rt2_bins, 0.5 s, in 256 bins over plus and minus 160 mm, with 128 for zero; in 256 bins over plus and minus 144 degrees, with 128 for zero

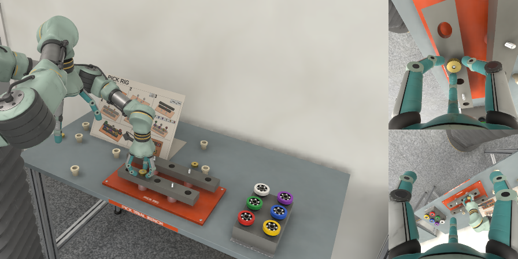R 383 14 445, 0 0 -100, 0 100 0, 142, tips 0 -82 147, 71 41 147, -71 41 147. L 547 269 94, 0 0 -100, 18 98 0, 39, tips 0 28 146, 24 -14 147, -24 -14 147. Base. Camera 705 -855 971, 2 86 -52, 100 2 6

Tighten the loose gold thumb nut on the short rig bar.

0 128 128 128 128 128 128 0 128 128 128 128 128 128 128 128 128 128 128 128 128 128 152 210 128 124 129 124 130 129 132 130 129 128 128 128
